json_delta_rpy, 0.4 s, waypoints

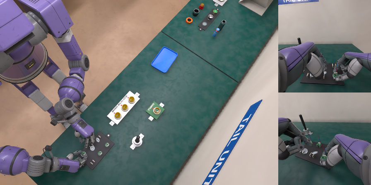R 486 -157 32, -7 64 -77, 99 11 0, 7, tips 14 31 124, 16 61 126, 6 44 70, -10 40 61. L 481 -113 82, 41 -46 -79, -90 -33 -28, 0, tips 21 -44 81, 18 -48 125, 6 -43 75, -10 -40 66. Base. Camera 730 -87 1128, -20 32 -93, 78 62 5

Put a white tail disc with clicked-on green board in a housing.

{"right": {"position": {"x": 4.0, "y": -0.1, "z": -0.9}, "rotation": {"roll": 0.0, "pitch": -0.4, "yaw": 0.0}, "grip": 0.00, "thumb": {"thumb_x": 0.5, "thumb_y": 6.5, "thumb_z": -1.5}, "index": {"index_x": 0.6, "index_y": -5.7, "index_z": -1.6}, "middle": {"middle_x": 0.0, "middle_y": -0.1, "middle_z": -0.6}, "ring": {"ring_x": 0.0, "ring_y": 0.5, "ring_z": -0.5}}, "left": {"position": {"x": 0.1, "y": 0.0, "z": 0.0}, "thumb": {"thumb_x": 0.0, "thumb_y": -0.1, "thumb_z": 0.1}, "index": {"index_x": 0.0, "index_y": 0.0, "index_z": 0.2}, "middle": {"middle_x": -0.1, "middle_y": 0.5, "middle_z": 0.3}, "ring": {"ring_x": 0.0, "ring_y": 0.0, "ring_z": -0.1}}, "base": {"forward": 0.0, "left": 0.1, "turn_left": 0.0}}
